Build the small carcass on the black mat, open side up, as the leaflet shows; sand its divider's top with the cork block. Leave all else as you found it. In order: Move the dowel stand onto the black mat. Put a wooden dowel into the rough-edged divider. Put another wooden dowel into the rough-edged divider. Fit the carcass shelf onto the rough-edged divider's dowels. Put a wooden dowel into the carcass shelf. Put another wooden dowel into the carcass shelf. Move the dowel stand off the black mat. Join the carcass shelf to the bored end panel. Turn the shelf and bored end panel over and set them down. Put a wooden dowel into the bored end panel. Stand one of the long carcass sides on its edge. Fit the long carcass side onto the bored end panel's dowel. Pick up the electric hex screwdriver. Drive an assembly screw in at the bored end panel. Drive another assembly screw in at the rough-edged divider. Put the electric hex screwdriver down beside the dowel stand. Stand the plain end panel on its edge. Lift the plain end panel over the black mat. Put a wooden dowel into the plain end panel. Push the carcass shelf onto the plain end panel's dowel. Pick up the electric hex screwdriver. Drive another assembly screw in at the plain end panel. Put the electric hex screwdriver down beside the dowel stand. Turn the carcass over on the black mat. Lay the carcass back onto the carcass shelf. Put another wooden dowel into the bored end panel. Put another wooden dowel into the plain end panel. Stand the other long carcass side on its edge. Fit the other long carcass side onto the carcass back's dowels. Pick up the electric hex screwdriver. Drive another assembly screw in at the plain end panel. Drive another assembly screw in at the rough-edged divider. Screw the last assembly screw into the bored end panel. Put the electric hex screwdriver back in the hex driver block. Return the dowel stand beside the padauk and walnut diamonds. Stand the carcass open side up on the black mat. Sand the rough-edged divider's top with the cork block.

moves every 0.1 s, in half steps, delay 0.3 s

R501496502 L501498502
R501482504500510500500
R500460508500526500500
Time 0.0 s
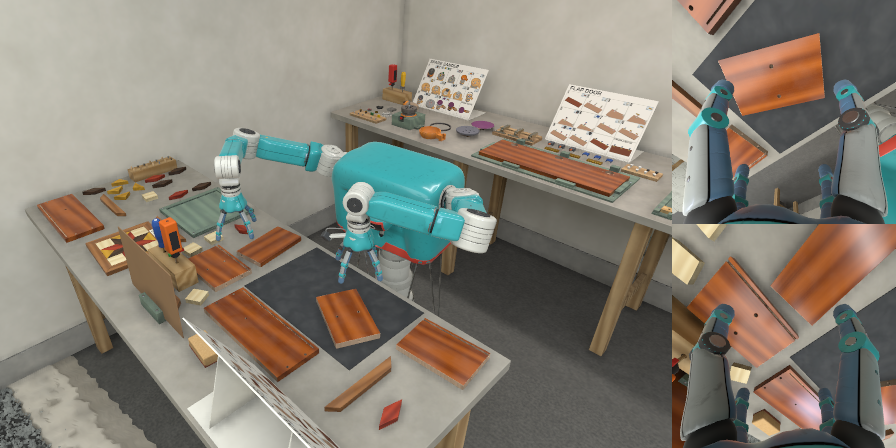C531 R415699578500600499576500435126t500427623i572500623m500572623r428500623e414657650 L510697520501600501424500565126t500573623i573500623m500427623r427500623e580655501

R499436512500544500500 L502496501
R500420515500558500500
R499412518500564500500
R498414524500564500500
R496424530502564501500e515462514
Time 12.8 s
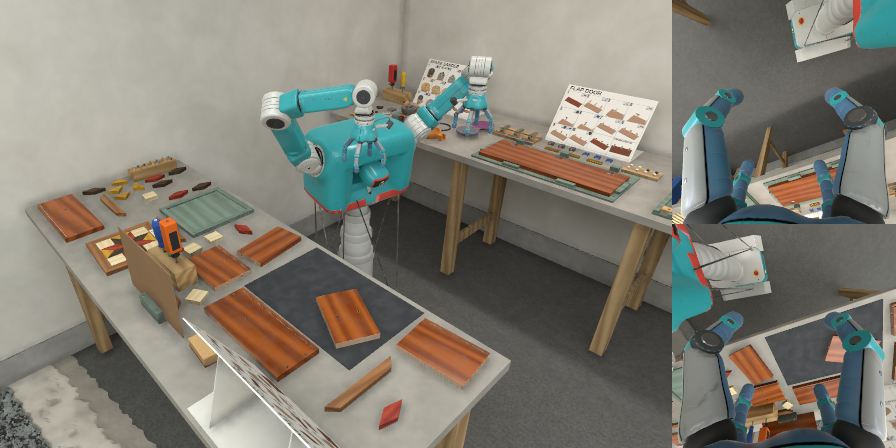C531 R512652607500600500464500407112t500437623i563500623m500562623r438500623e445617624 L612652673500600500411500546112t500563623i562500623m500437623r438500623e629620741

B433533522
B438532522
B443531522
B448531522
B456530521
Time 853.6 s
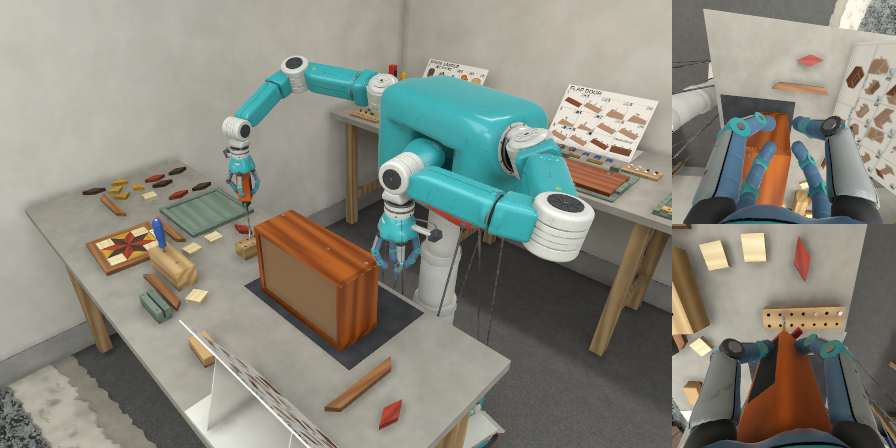C531 R419679604498600499600502494035t500477622i524500622m500525623r476500622e463599656 L529652463500600500508500400029t500522623i521500623m500479623r479500623e589604424

hold
hold
hold
hold
hold
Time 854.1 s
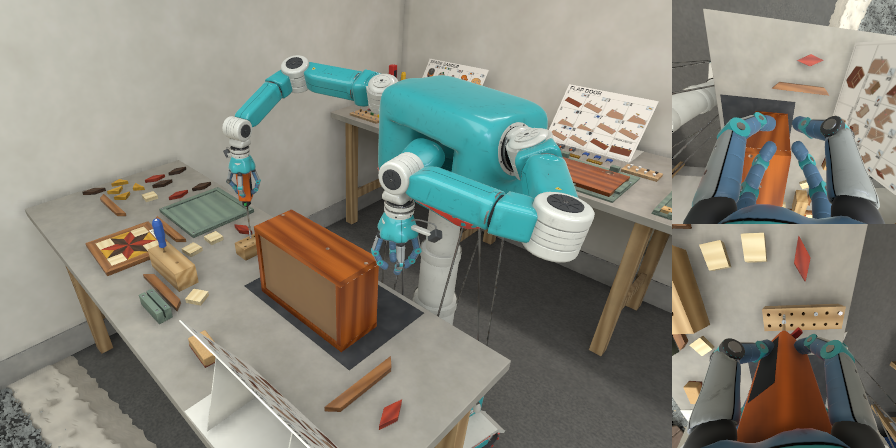C531 R419679604499600499600501494035t500477622i524500622m500525623r476500622e463599656 L528652463500600500508500400029t500522623i521500623m500479623r479500623e589604424

hold
R503526505
R499534504503500497500
R498548501503500495500
R496564499
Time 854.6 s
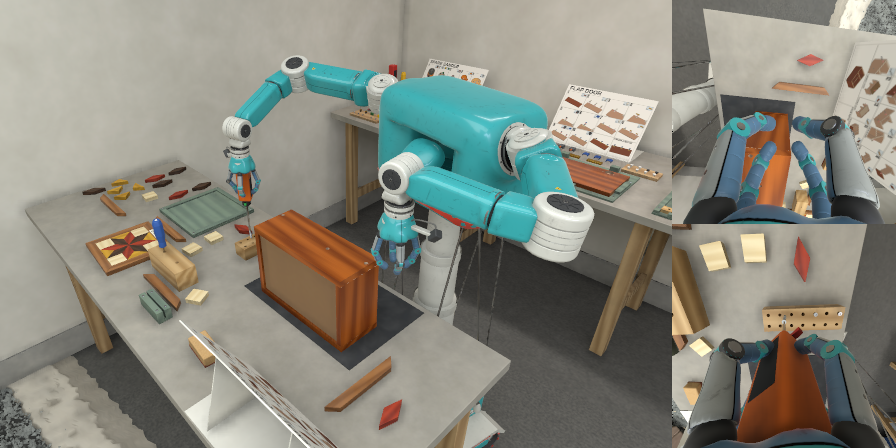C531 R418679604498600499600502494035t500477622i524500622m500525623r476500622e463599656 L528652463500600500508500400029t500522623i521500623m500479623r479500623e589604424

R494580500504500493500
R489504501498500499500
hold
hold
hold
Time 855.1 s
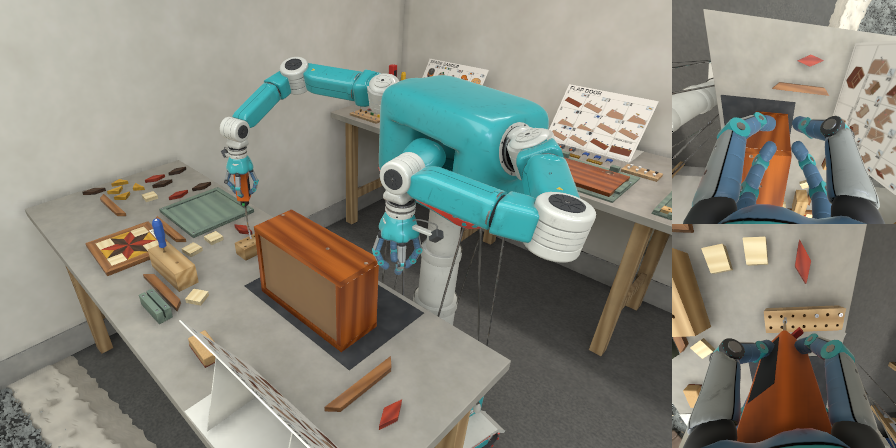C531 R417679604499600501600501494035t500477622i524500622m500525623r476500622e462600654 L528652463500600500508500400029t500522623i521500623m500479623r479500623e589604424

R510504503
hold
hold
hold
hold
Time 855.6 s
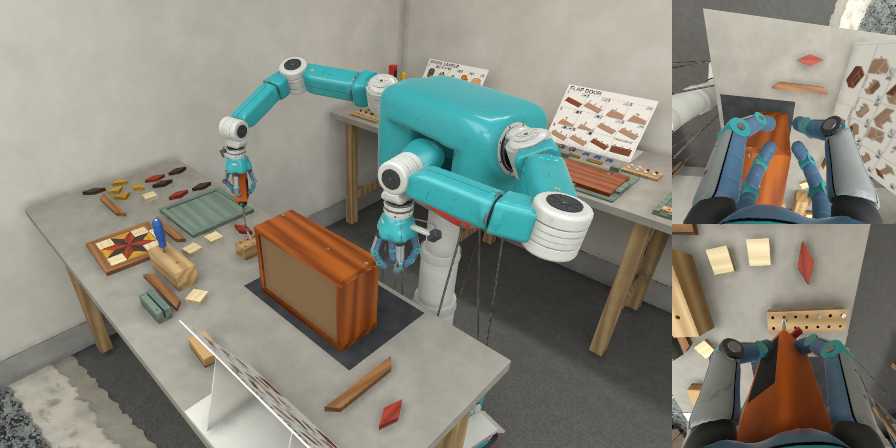C531 R416679604498600500600502494035t500477622i524500622m500525623r476500622e462599654 L528652463500600500508500400029t500522623i521500623m500479623r479500623e589604424

hold
hold
hold
hold
hold
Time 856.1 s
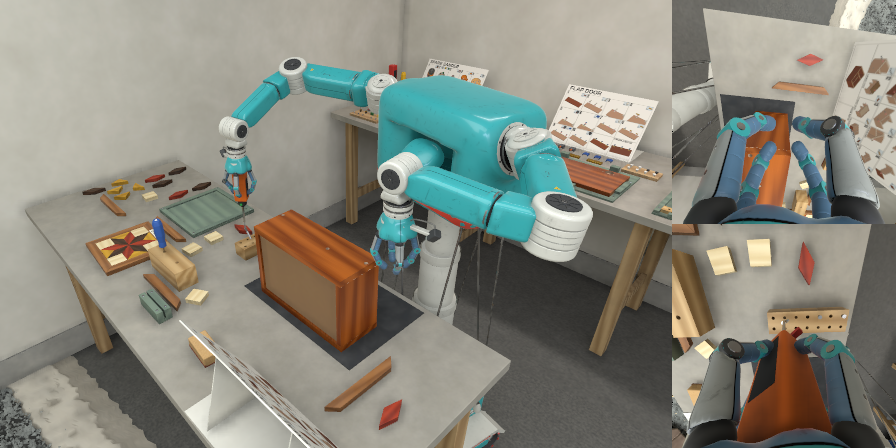C531 R415679603497600500600503494035t500477622i524500622m500525623r476500622e462599654 L528652463500600500508500400029t500522623i521500623m500479623r479500623e589604424

hold
hold
hold
hold
hold
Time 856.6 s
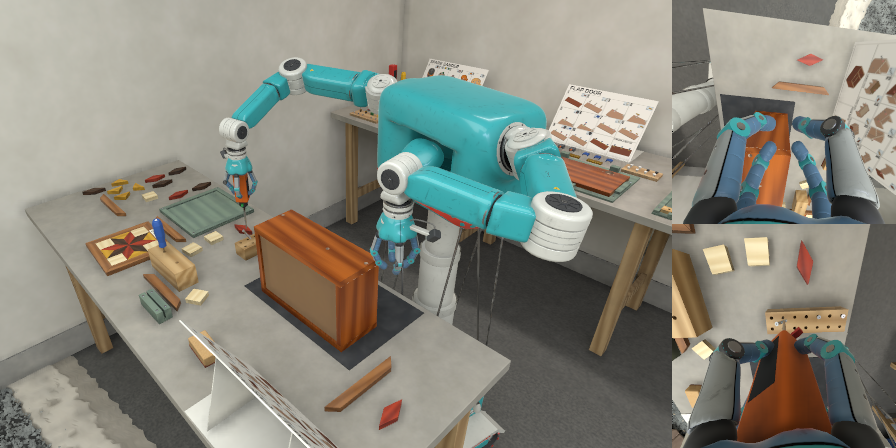C531 R416680604499600500600501494035t500477622i524500622m500525623r476500622e462600654 L527652463500600500508500400029t500522623i521500623m500479623r479500623e589604424

R538508535
R575522569501500498500
R594522584
R589514577499500498500
R555504543
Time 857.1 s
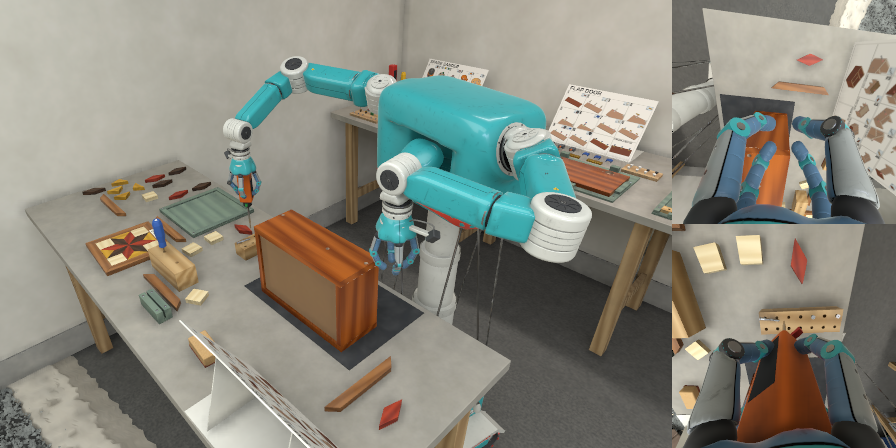C531 R424683611500600500600500494035t500477622i524500622m500525623r476500622e466598661 L527652463500600500508500400029t500522623i521500623m500479623r479500623e589604424

R517498513
R500498500
hold
hold
R504494501
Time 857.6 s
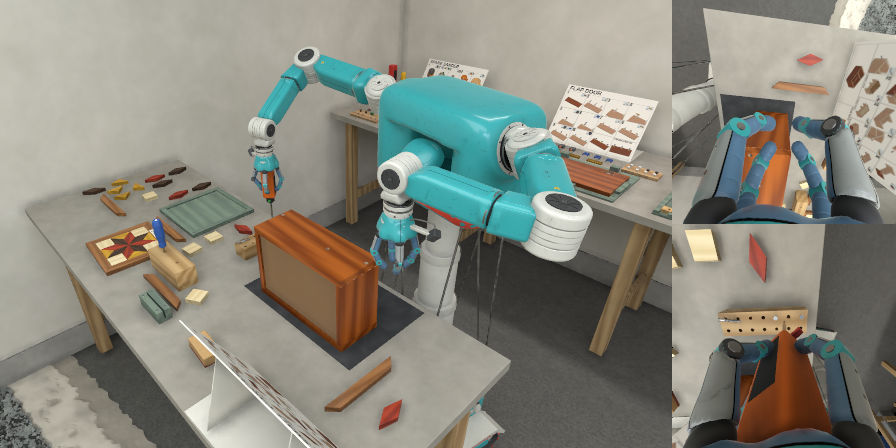C531 R435686621500600500600499494035t500477622i524500622m500525623r476500622e473595670 L527652463500600500508500400029t500522623i521500623m500479623r479500623e589604424

R495496495
R482498489
R479500486501500502500
R488504491
R495506497
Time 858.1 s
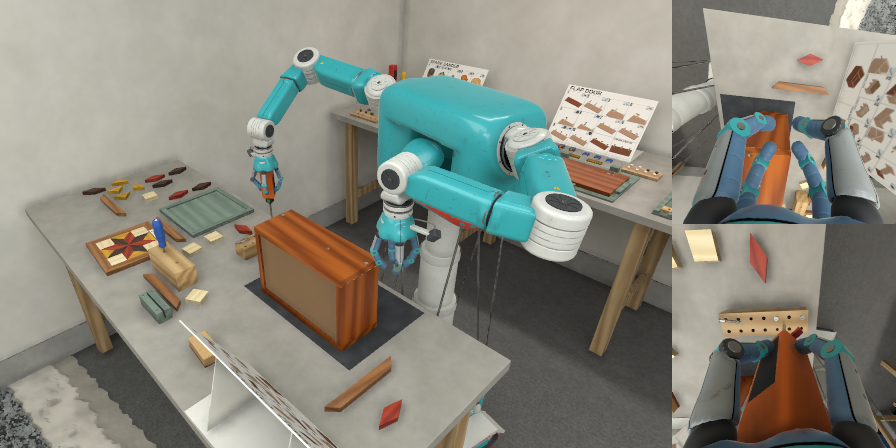C531 R434686620501600500600499494035t500477622i524500622m500525623r476500622e472596669 L528652463500600500508500400029t500522623i521500623m500479623r479500623e589604424

R500506500
R502506501
R502506501
R502502501
hold
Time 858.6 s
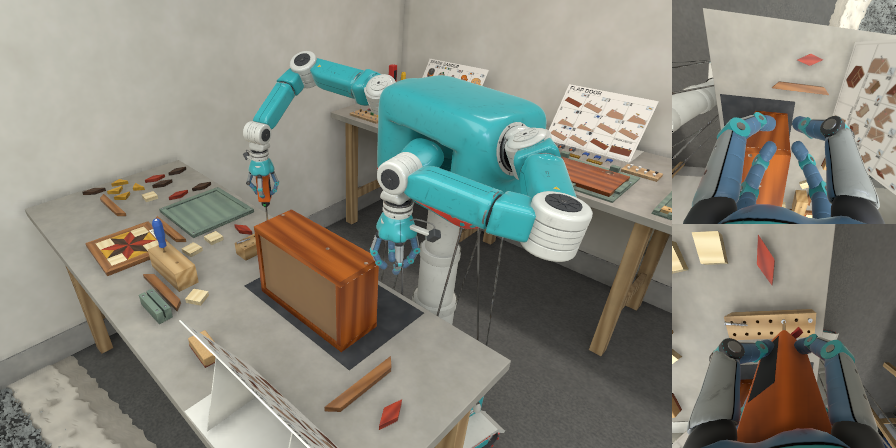C531 R432689619500600500600500494035t500477622i524500622m500525623r476500622e470598667 L528652463500600500508500400029t500522623i521500623m500479623r479500623e589604424

hold
R501502502
hold
hold
hold
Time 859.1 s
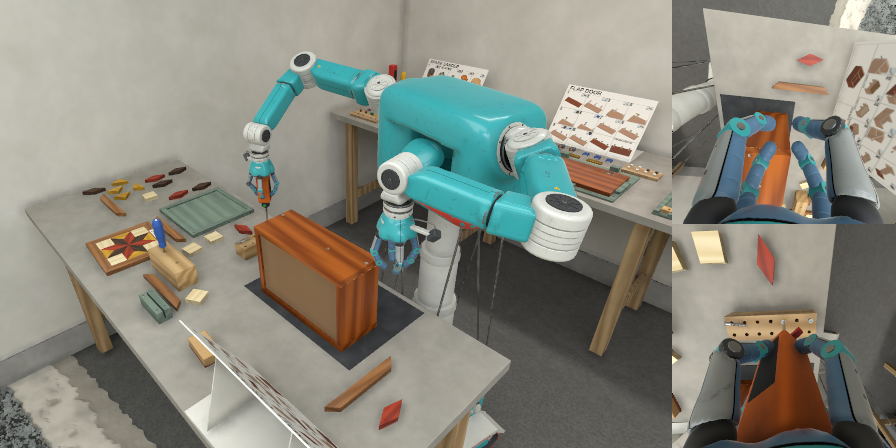C531 R432689619500600500600501494035t500477622i524500622m500525623r476500622e470598667 L528652463500600500508500400029t500522623i521500623m500479623r479500623e589604424

hold
hold
hold
R502500501
R504498499
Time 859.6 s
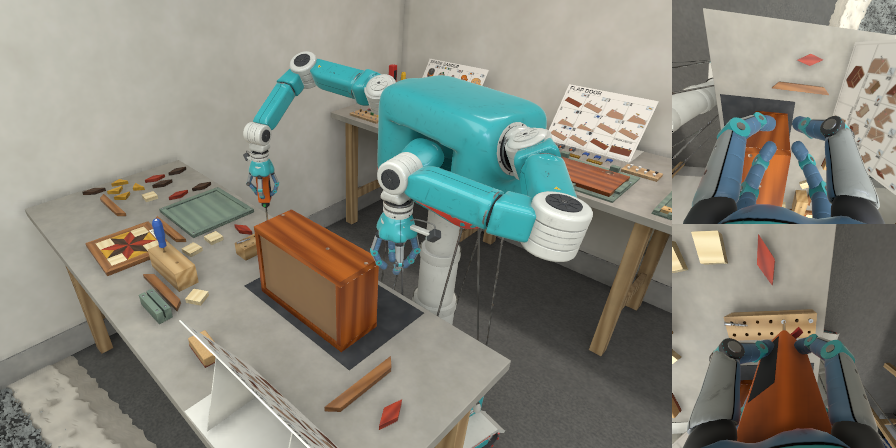C531 R432689619500600500600500494035t500477622i524500622m500525623r476500622e470598667 L528652463500600500508500400029t500522623i521500623m500479623r479500623e589604424

R504498501
R503498503
R503498505
R500498506
R497498503
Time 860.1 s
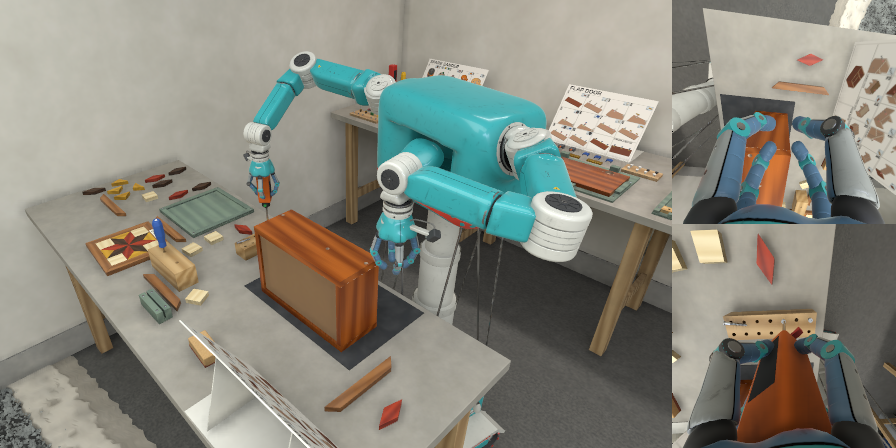C531 R432689619500600501600500494035t500477622i524500622m500525623r476500622e471598667 L528652463500600500508500400029t500522623i521500623m500479623r479500623e589604424

R496498501e492496490
R497498497e494500492
R500498494e494502492
R505498495
R507498498
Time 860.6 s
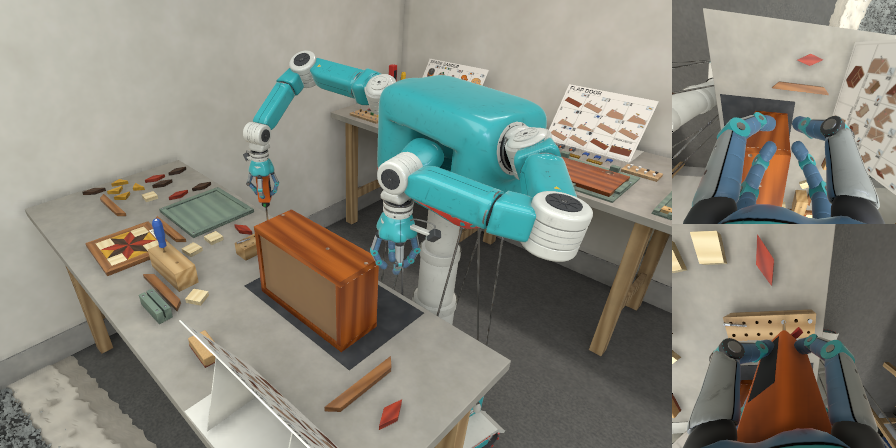C531 R431689619500600500600500494035t500477622i524500622m500525623r476500622e470598667 L528652463500600500508500400029t500522623i521500623m500479623r479500623e589604424

R508498502
R505498505
R501500504
R499502502
R500504500
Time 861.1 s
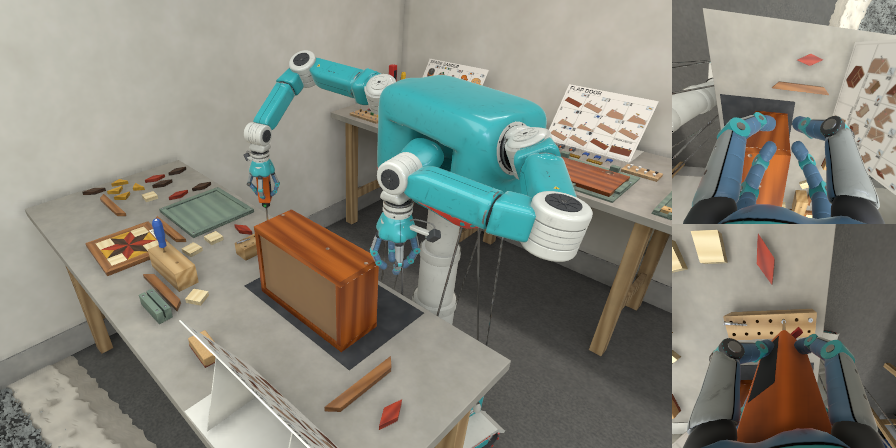C531 R432689619499600501600501494035t500477622i524500622m500525623r476500622e470597667 L528652463500600500508500400029t500522623i521500623m500479623r479500623e589604424

R500506500
hold
hold
hold
hold
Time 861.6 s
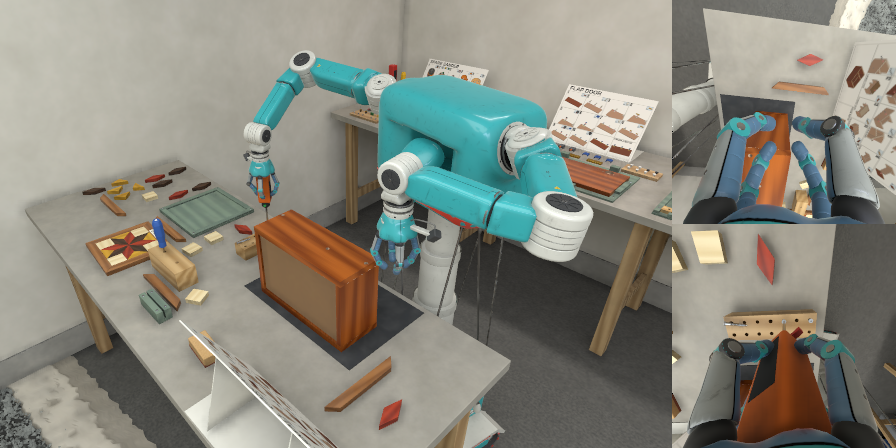C531 R432689618499600501600501494035t500477622i524500622m500525623r476500622e470597667 L528652463500600500508500400029t500522623i521500623m500479623r479500623e589604424

hold
hold
hold
R502490501
R504480501
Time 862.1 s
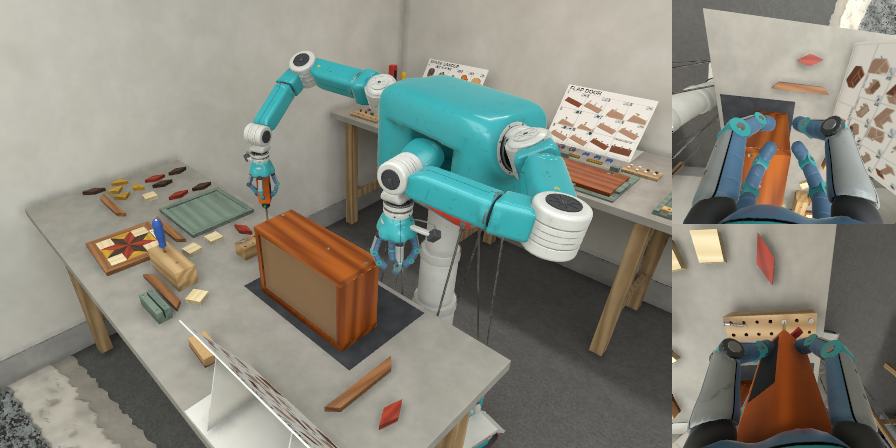C531 R432690618500600500600500494035t500477622i524500622m500525623r476500622e470598667 L528652463500600500508500400029t500522623i521500623m500479623r479500623e589604424

R502468499
R502462499
R502458501
R500454500
R500452500
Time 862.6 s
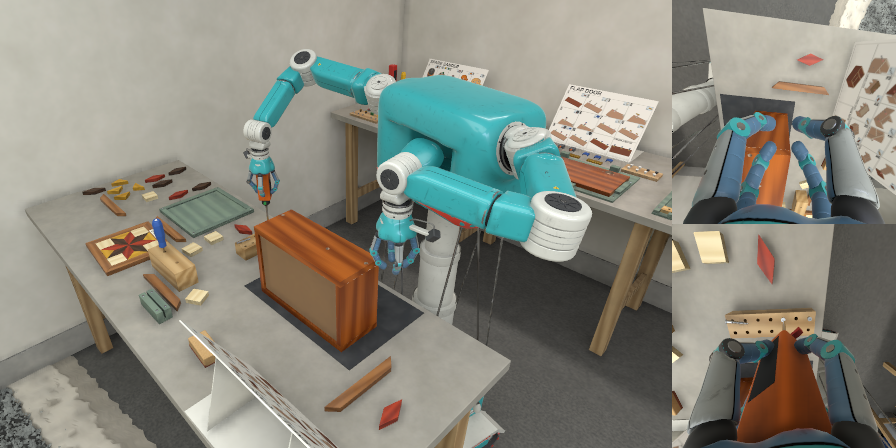C531 R432685618500600501600500494035t500477622i524500622m500525623r476500622e471595668 L528652463500600500508500400029t500522623i521500623m500479623r479500623e589604424

R502458501
R502472501
hold
hold
hold
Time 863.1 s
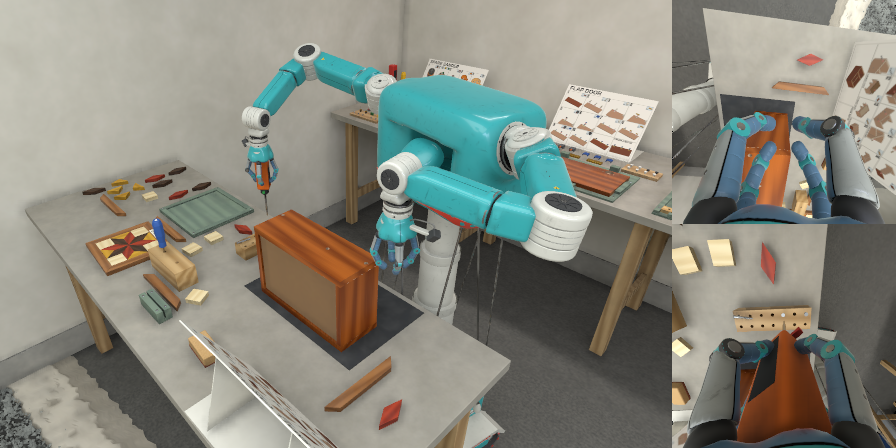C531 R432675618500600501600500494035t500477622i524500622m500525623r476500622e474591670 L528652463500600500508500400029t500522623i521500623m500479623r479500623e589604424

hold
R510512501500528500500
R516526502500558500500
R519532505500568500500
R517528505500564500500
R512514503500540500500
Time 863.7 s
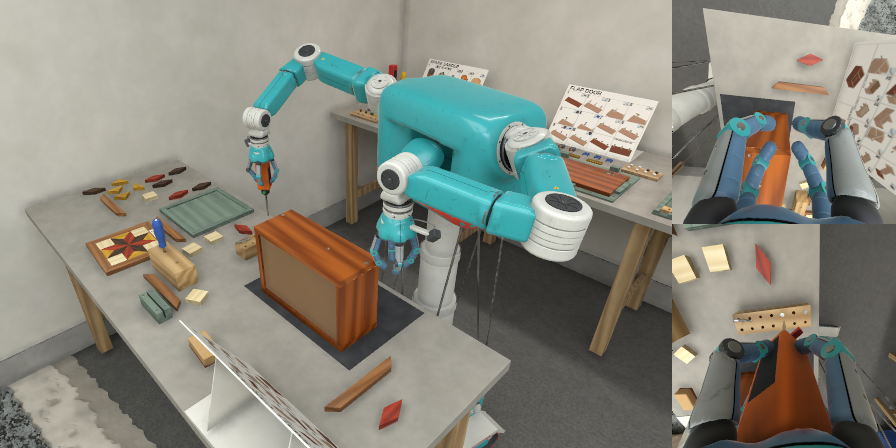C531 R434678619500600501596500473035t500477622i524500622m500525623r476500622e473593670 L528652463500600500508500400029t500522623i521500623m500479623r479500623e589604424

hold
R502496501
hold
R500498500
R488506499
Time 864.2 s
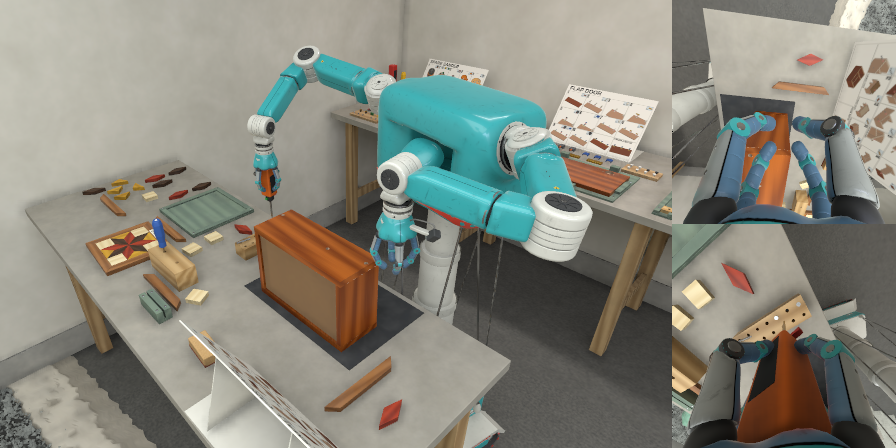C531 R436683619500600500584500445035t500477622i524500622m500525623r476500622e473594670 L528652463500600500508500400029t500522623i521500623m500479623r479500623e589604424

R478516498
R480518499
R488516499499500502500
R496512499
R501506502
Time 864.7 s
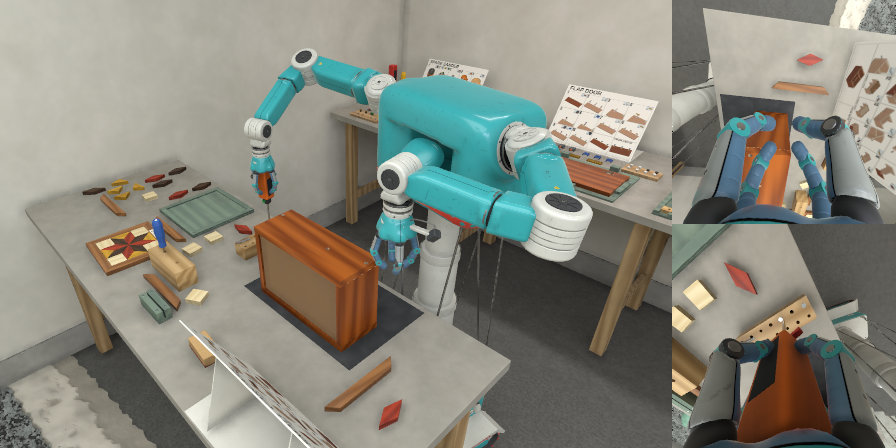C531 R432687619501600500584500445035t500477622i524500622m500525623r476500622e471597668 L527652463500600500508500400029t500522623i521500623m500479623r479500623e589604424

R501504502
R502504501
hold
hold
hold
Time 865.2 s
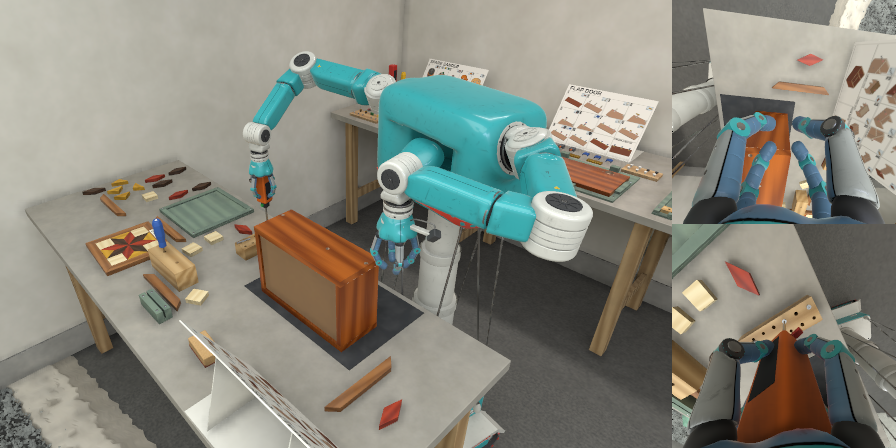C531 R431689618500600500584500445035t500477622i524500622m500525623r476500622e470598667 L528652463500600500508500400029t500522623i521500623m500479623r479500623e589604424

hold
hold
hold
hold
hold
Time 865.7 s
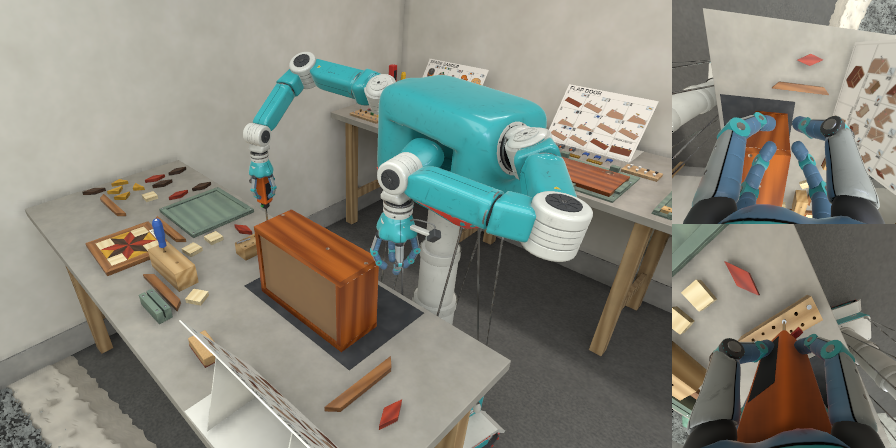C531 R431690618500600500584500445035t500477622i524500622m500525623r476500622e470598667 L528652463500600500508500400029t500522623i521500623m500479623r479500623e589604424

R500492500
R500484500
R501472498
R502464499
R502454501
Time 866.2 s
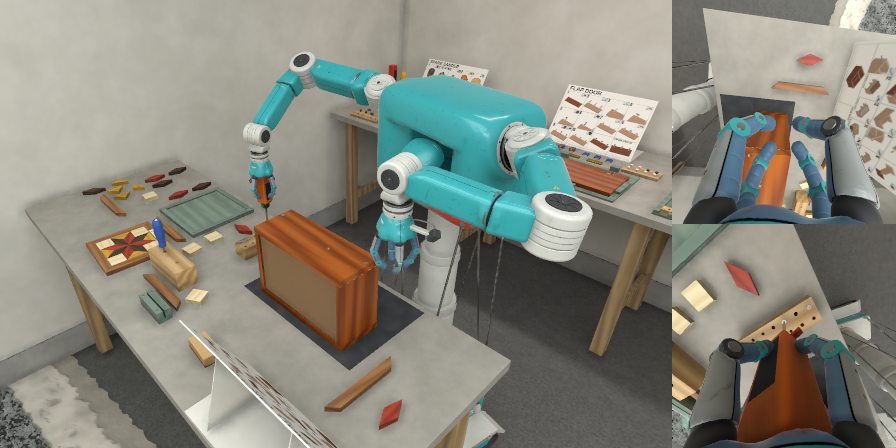C531 R431689618500600500584500445035t500477622i524500622m500525623r476500622e470598667 L527652463500600500508500400029t500522623i521500623m500479623r479500623e589604424

R504446499
R515434481500490500500e509472504
R531424461500480500500e506470500
R549420440500468500500e502474494
R560420429502460501500
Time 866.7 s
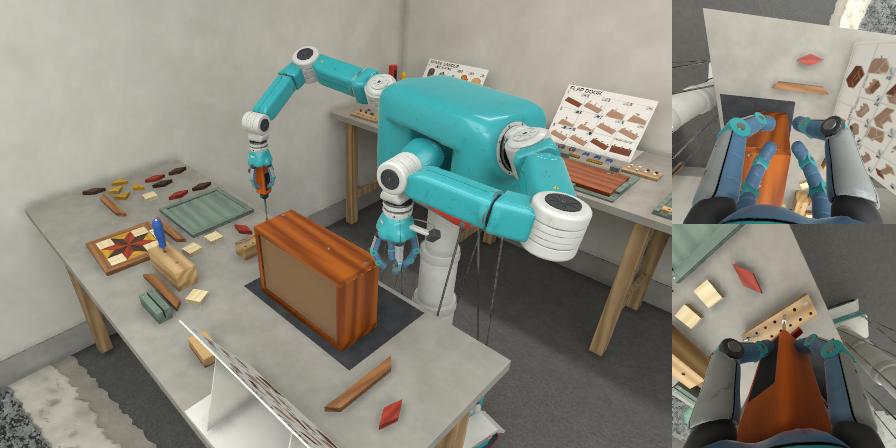C531 R433676617500600500585500448035t500477622i524500622m500525623r476500622e473592669 L527652463500600500508500400029t500522623i521500623m500479623r479500623e589604424

R564420422502456501500
R566422420502456501500
R566422420502456501500
R564422420500456500500
R564422422500458500500e471476439
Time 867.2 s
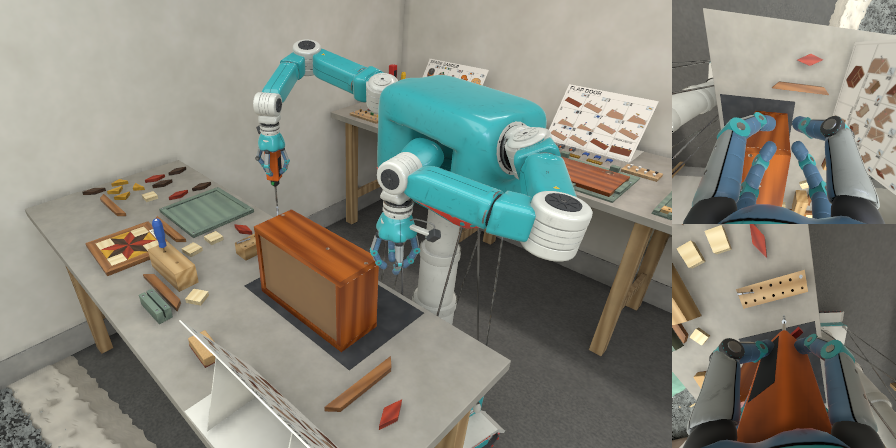C531 R448655597498600501598502482035t500477622i524500622m500525623r476500622e470587664 L528652463500600500508500400029t500522623i521500623m500479623r479500623e589604424

R566422422502458501500e469470428
R566424420502456501500e470472418
R565428416500456500500e474472409
R565440409500460500500e477474397
R566456404500464500500e482478386
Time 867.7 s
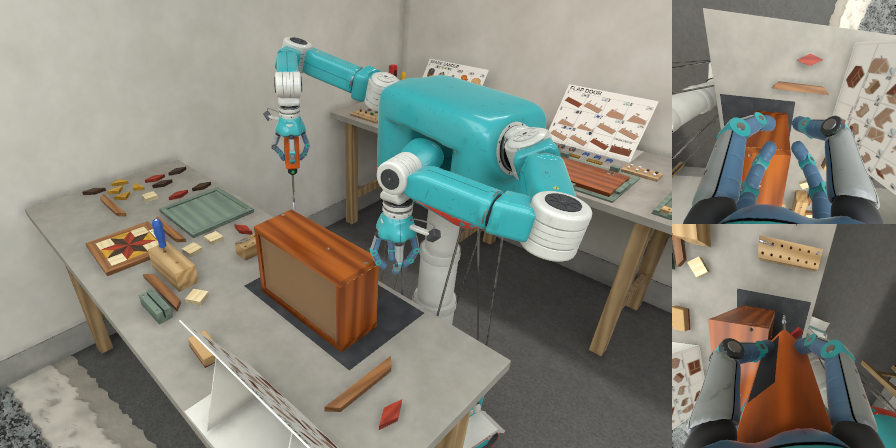C531 R466635575497600502597503524035t500477622i524500622m500525623r476500622e462581646 L528652463500600500508500400029t500522623i521500623m500479623r479500623e589604424

R568472398501468498500e488484379
R566486395499470498500e499490376
R565492393499472498500e509496376
R565496393499472498500e520500377
R567496393499472498500e529500381
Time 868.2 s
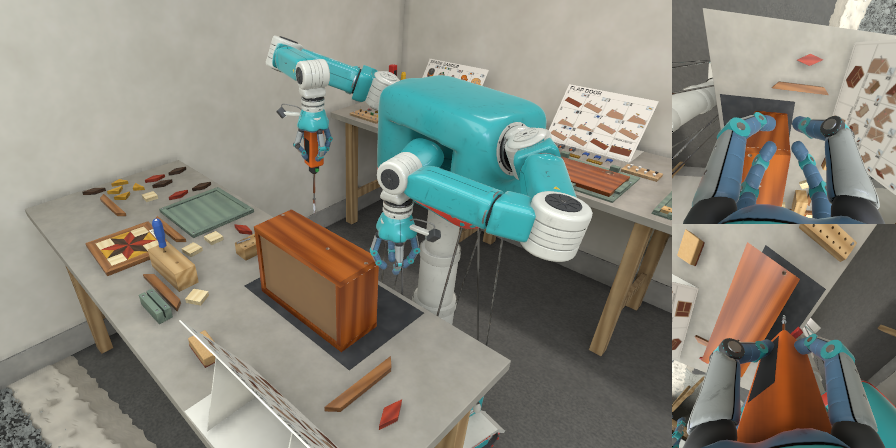C531 R484625548497600501583502555035t500477622i524500622m500525623r476500622e458575614 L528652463500600500508500400029t500522623i521500623m500479623r479500623e589604424

R567496393499472498500e540502386
R566494391497472497500e549506391
R563494394496474499500i456499462m500454461r545499461e557506399
R554494413498478499500e555506417
R542496434498482499500e547504438
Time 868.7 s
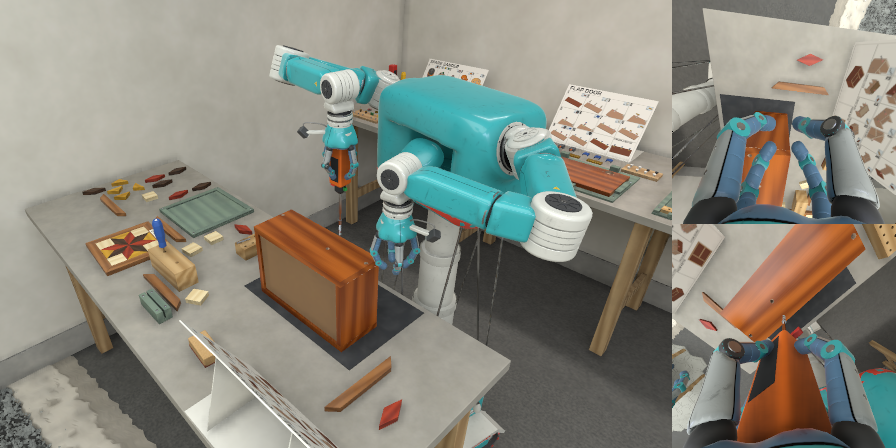C531 R502625518499600501566500575035t500477622i524500622m500525623r476500622e468576581 L528652463500600500508500400029t500522623i521500623m500479623r479500623e589604424

R522496464498490499500
R507496489
hold
R499494502498500499500
R501494502
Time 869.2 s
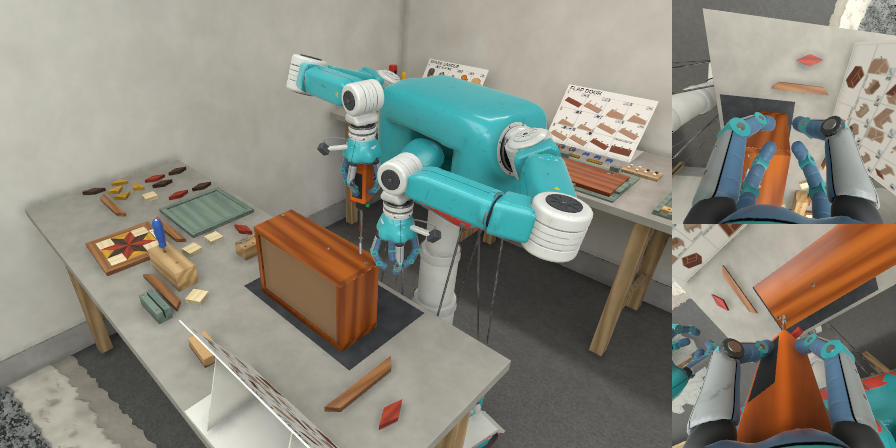C531 R511625502500600500555500584035t500477622i524500622m500525623r476500622e478577567 L528652463500600500508500400029t500522623i521500623m500479623r479500623e589604424

R504496501
R513506491
R523516483
R518520486
R507518496
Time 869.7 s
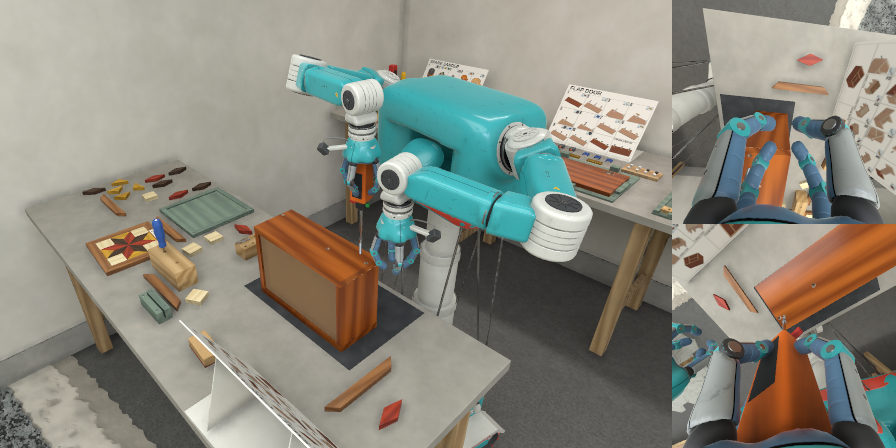C531 R512626502500600499555500584035t500477622i524500622m500525623r476500622e479577566 L527652463500600500508500400029t500522623i521500623m500479623r479500623e589604424

R501510502
hold
hold
hold
R504496501
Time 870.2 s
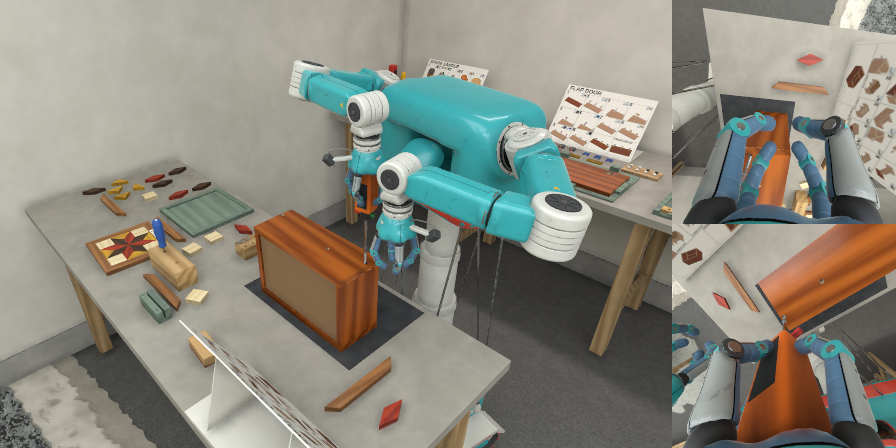C531 R514631500500600500555500584035t500477622i524500622m500525623r476500622e480580564 L527652463500600500508500400029t500522623i521500623m500479623r479500623e589604424

R504502501
R504506499
R504506501
R502506501
R501506502
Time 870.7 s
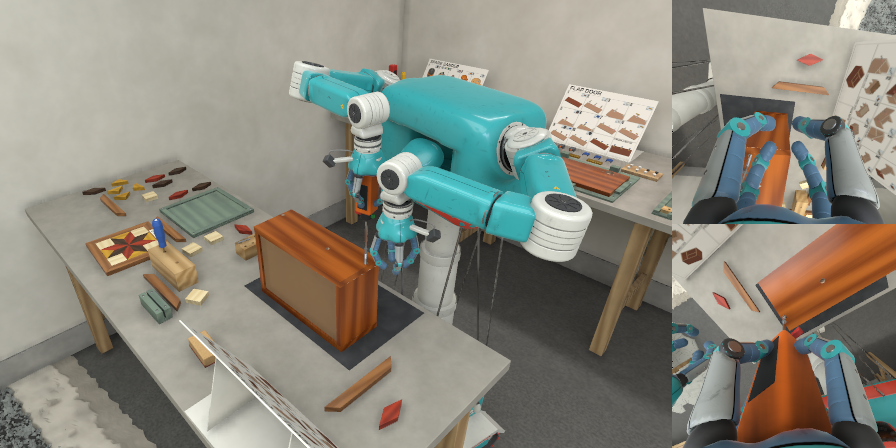C531 R514632499500600500555500584035t500477622i524500622m500525623r476500622e480580563 L528652463500600500508500400029t500522623i521500623m500479623r479500623e589604424

R501506502
R501506502
R502508501
R502508501
R502496501
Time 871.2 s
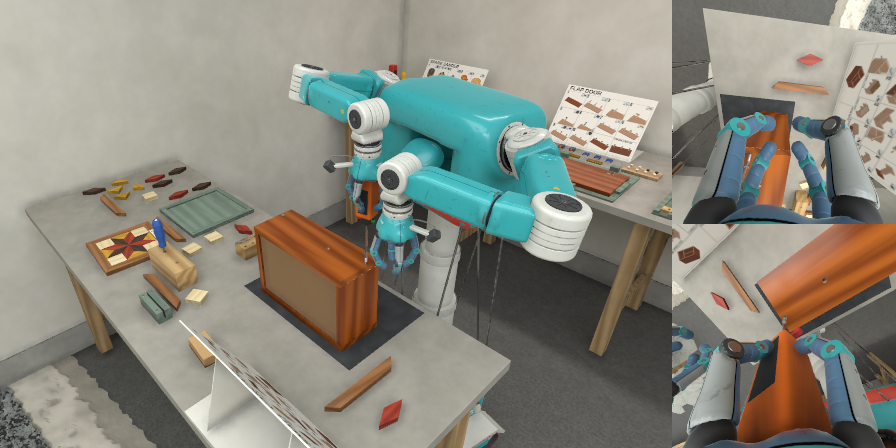C531 R514635499500600500555500584035t500477622i524500622m500525623r476500622e479582563 L528652463500600500508500400029t500522623i521500623m500479623r479500623e589604424

hold
R502496501
hold
hold
hold
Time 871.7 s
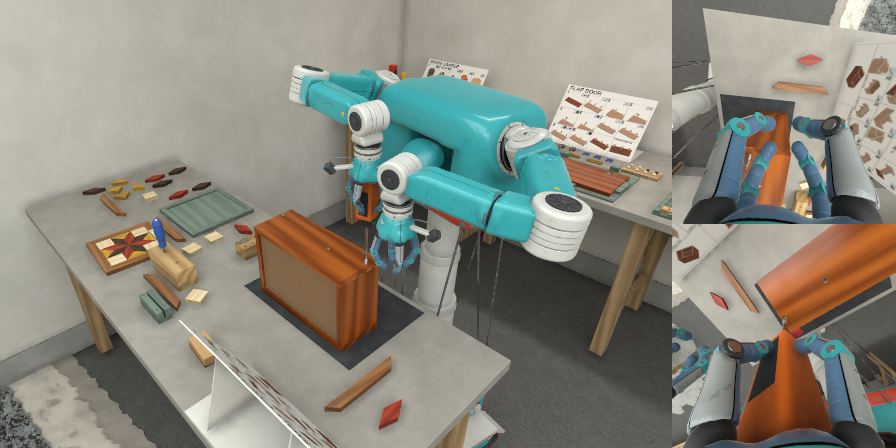C531 R515635499500600500555500584035t500477622i524500622m500525623r476500622e479583563 L528652463500600500508500400029t500522623i521500623m500479623r479500623e589604424

R501496502500500500500
R501500502
R502504501
R502510501
R502514501
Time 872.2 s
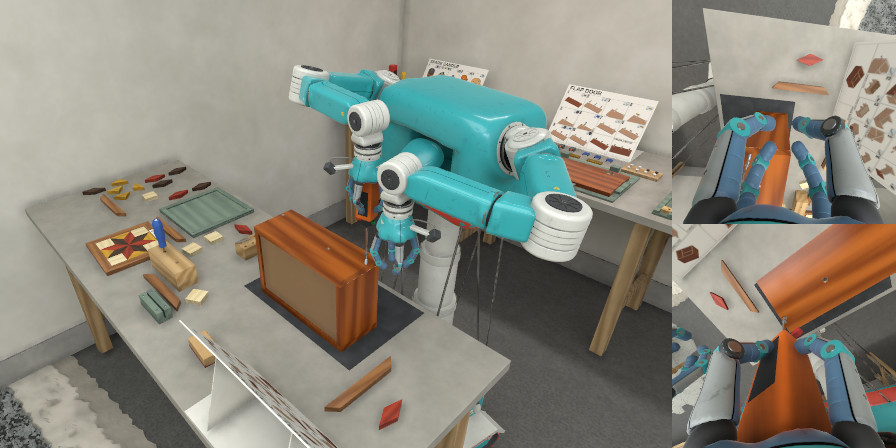C531 R515636499500600500555500584035t500477622i524500622m500525623r476500622e479583563 L528652463500600500508500400029t500522623i521500623m500479623r479500623e589604424

hold
R499516502
R499516502
hold
R502516501
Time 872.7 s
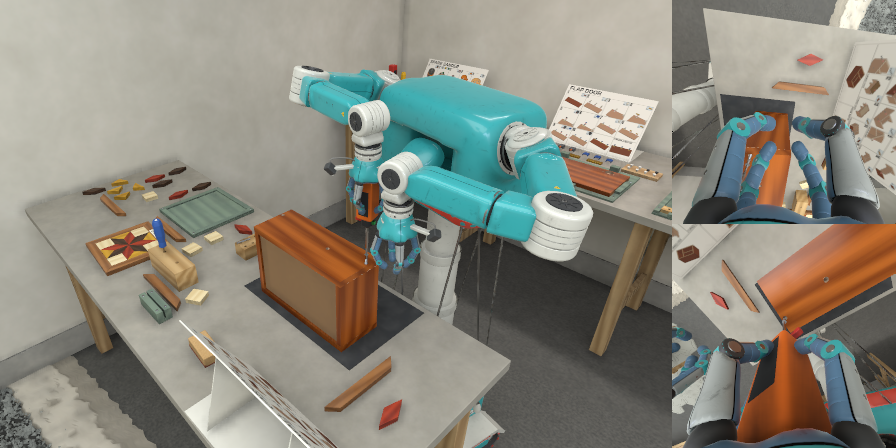C531 R515636499500600499554501584035t500477622i524500622m500525623r476500622e479583563 L528652463500600500508500400029t500522623i521500623m500479623r479500623e589604424

R500516500
R500516500
hold
R500516500
hold
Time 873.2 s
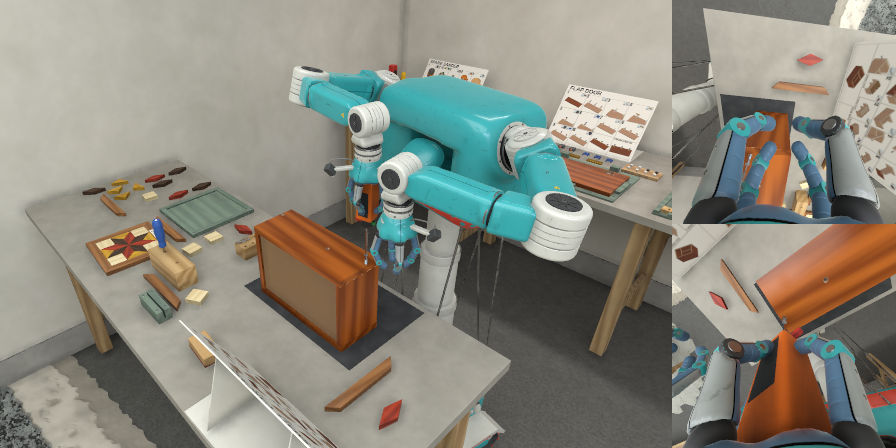C531 R515636500500600500554500584035t500477622i524500622m500525623r476500622e479583563 L528652463500600500508500400029t500522623i521500623m500479623r479500623e589604424

R502516501
hold
hold
R500514500
R500516500
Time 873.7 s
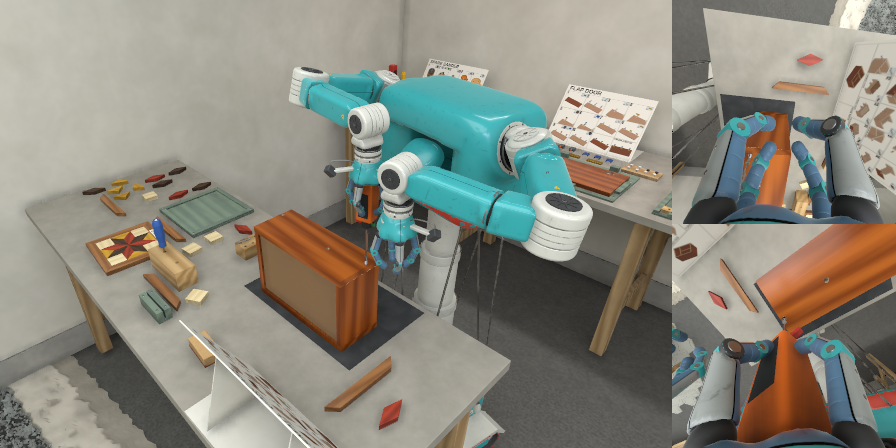C531 R515637500500600500554500584035t500477622i524500622m500525623r476500622e479584563 L528652463500600500508500400029t500522623i521500623m500479623r479500623e589604424

hold
hold
R501516498
hold
R502514501
